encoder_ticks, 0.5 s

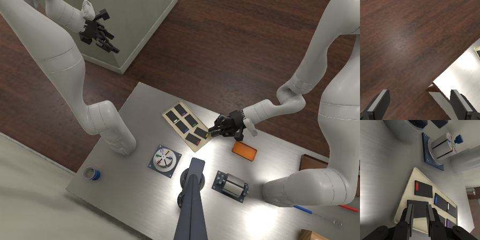R joints 20 50 6 134 102 -58 67, 222 -35 900, -42 70 -58, 15 69 71, 20. L joints -38 19 17 112 -43 67 126, 412 489 1067, 37 -44 -82, -74 -67 2, 85. Camera -102 19 1644, 40 13 -91, 31 -95 0
2273,2622,2115,3570,3206,1391,2809,20,1612,2267,2239,3320,1554,2812,3483,85

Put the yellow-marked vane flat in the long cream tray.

2285,2433,2140,3580,3325,1339,2613,71,1612,2267,2239,3320,1554,2811,3482,85
